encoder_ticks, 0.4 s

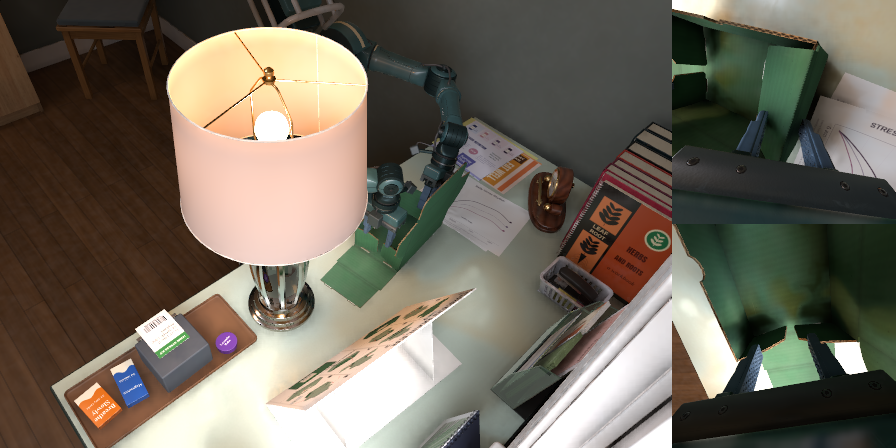R joints 93 29 -88 74 -86 96 -51, 544 -165 82, -4 0 -100, 99 10 -4, 59. L joints 85 24 -80 77 -84 76 -124, 550 37 63, 6 -40 -92, -8 91 -40, 41. Torso joints 219. Base. Camera 1051 -917 1136, -43 50 -75, 72 70 5
3112,2383,1051,2893,1064,3144,1472,59,3013,2325,1136,2920,1089,2916,641,41,219,0,0,2048

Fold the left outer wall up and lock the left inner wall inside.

3094,2382,1041,2887,1059,3130,1465,61,3042,2326,1054,3036,916,2882,797,24,217,0,0,2048
